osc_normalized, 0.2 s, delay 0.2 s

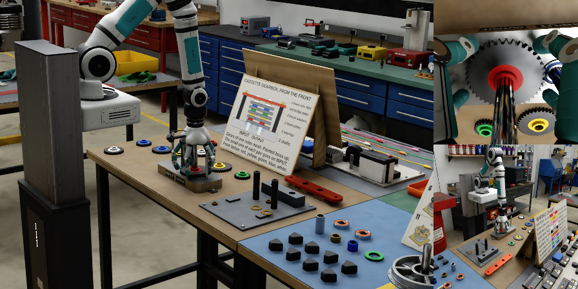R 396 -65 50, 0 0 -100, 84 54 0, 105, tips 0 -61 147, 58 -19 147, 36 49 147, -35 49 146, -58 -19 146. Base. Camera -803 -1834 817, 56 77 -31, 81 -59 2

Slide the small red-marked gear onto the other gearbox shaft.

[0.000, 0.001, 0.269, 0.000, 0.000, 0.000, -0.01, 0.000, 0.044, 0.000, -0.044, 0.011, 0.000, -0.029, -0.033, 0.000, 0.029, -0.033, 0.000, 0.044, 0.018, 0.000, 0.000, 0.000, 0.000]
